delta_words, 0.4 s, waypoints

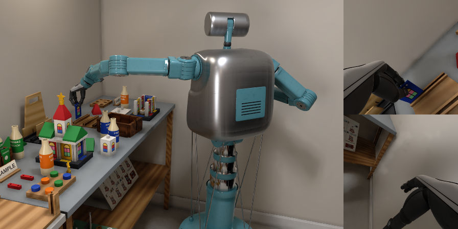R 495 664 2029, 4 100 -8, -49 9 87, 96, tips 15 -12 123, 21 106 124, 4 106 125. L -498 554 1811, -4 100 1, 95 5 -30, 0, tips 15 -38 124, 21 -53 125, 4 -53 125. Base. Camera 664, 1 31 95, 100 -4 0

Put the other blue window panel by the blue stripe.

R right 0 L right 27 up 60 away 10 tipaway 1 cw 8t501491497i499507497m500504498 B500500500
